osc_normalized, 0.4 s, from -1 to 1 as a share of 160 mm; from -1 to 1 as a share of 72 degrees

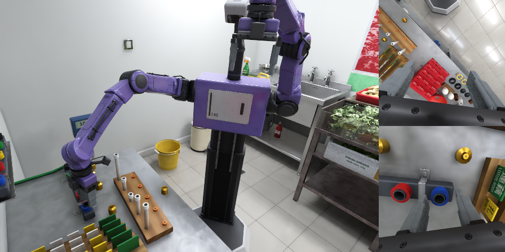R 609 -428 81, 1 0 -100, 35 94 0, 48. L 460 73 581, 0 0 -100, 0 100 0, 94. Base. Camera 1106 76 704, -87 -23 -44, -28 96 4

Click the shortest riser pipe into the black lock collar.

[-0.319, 0.434, 0.050, 0.000, 0.000, 0.000, -0.03, 0.000, 0.000, 0.000, 0.000, 0.000, 0.000, -1.00, 0.000, 0.000, 0.000]
